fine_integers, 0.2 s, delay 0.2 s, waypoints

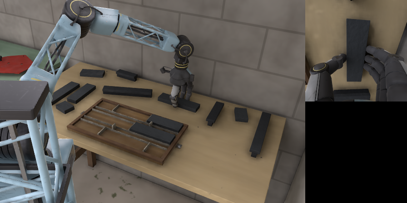R 650 -520 28, 3 -2 -100, 87 -49 4, 53, tips 0 -40 176, 30 37 178, 0 36 178, -30 35 179. Base. Camera -621 -352 836, 84 -3 -54, -2 -100 2
65036,-51961,2846,26876,15665,342,5276,0,-3979,17623,3034,3682,17794,0,3627,17824,-3034,3507,17865,0,0,0

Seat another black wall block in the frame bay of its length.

64643,-51577,5531,26879,15666,337,3428,0,-1299,16856,3034,2225,17466,0,2182,17483,-3034,2223,17453,-1,0,0
